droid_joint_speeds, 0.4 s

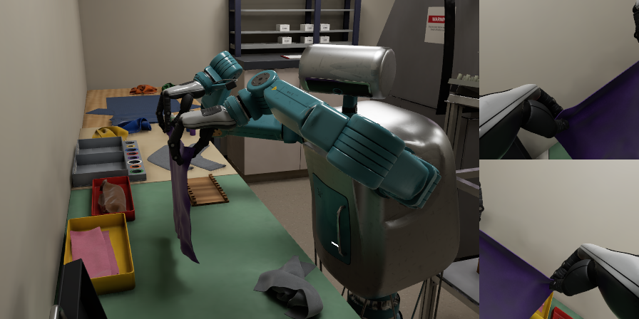R joints 100 35 -43 120 53 -102 64, 550 -137 304, 36 20 -91, 93 0 37, 0, tips 14 39 125, 21 48 125, 4 49 127. L joints 135 39 -88 118 65 -78 85, 552 90 293, 37 -18 -91, -93 1 -37, 0, tips 16 -41 124, 21 -55 125, 4 -52 124. Torso joints 191. Base. Camera 701 1020 589, -27 -91 -31, -96 28 0

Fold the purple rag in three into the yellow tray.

[0.00, 0.01, 0.00, -0.09, -0.01, 0.06, -0.08, 1.00, 0.000, 0.000, 0.000, 0.000, 0.000, 0.000, 0.000, 0.000, 0.000, -0.02, -0.06, 0.00, -0.11, -0.01, 0.03, -0.05, 1.00, 0.000, 0.000, 0.000, 0.000, 0.000, 0.000, 0.000, 0.000, 0.000, 0.000, 0.000, 0.000, 0.000]
